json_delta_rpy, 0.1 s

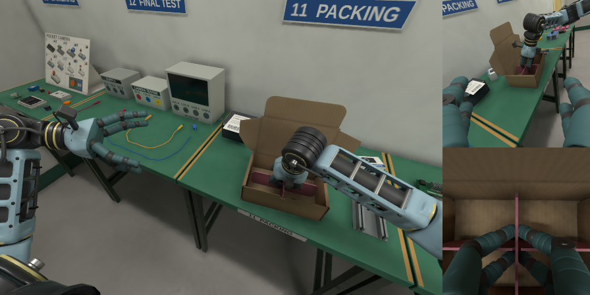R 530 -42 49, 38 0 -93, 3 -100 1, 0, tips 19 -6 130, 19 7 130, -19 6 130, -19 -6 130. L 380 312 230, 45 -86 -22, -88 -38 -30, 112, tips 19 66 131, 19 -66 131, -19 -66 131, -19 66 131. Base. Camera 132 28 504, 70 23 -67, 32 -95 0

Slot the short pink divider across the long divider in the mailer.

{"right": {"thumb": {"thumb_x": 0.0, "thumb_y": -7.2, "thumb_z": 3.0}, "index": {"index_x": 0.0, "index_y": 11.0, "index_z": 5.0}, "middle": {"middle_x": 0.0, "middle_y": 11.0, "middle_z": 5.0}, "ring": {"ring_x": 0.0, "ring_y": -11.1, "ring_z": 5.0}}}
